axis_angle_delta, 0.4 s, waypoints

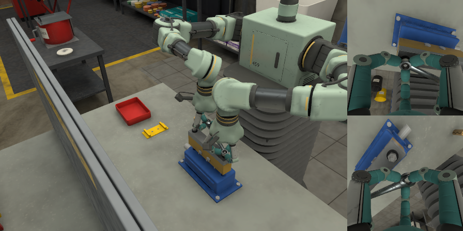R 426 47 170, -6 -6 -100, -96 -25 8, 19, tips 0 -17 131, 14 7 131, -17 10 132. L 465 185 161, -7 -6 -100, 69 -73 0, 17, tips 0 18 132, 15 -8 132, -13 -7 132. Base. Camera 893 621 777, -40 -69 -60, -83 55 -7

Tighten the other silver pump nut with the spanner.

right position: 0.1 0.0 -1.4; rotation: 0.73 -0.68 -0.08 4.9; gripper: 0.3; thumb: 0.0 0.3 -0.1; index: -0.4 0.4 0.0; middle: 0.6 -0.9 -0.5
left position: 0.1 0.1 -0.3; rotation: 0.66 -0.75 -0.10 4.8; gripper: 0.2; thumb: 0.0 -0.4 -0.2; index: -0.4 0.5 -0.3; middle: 0.2 0.1 -0.1
base: 0.0 0.0 0.0
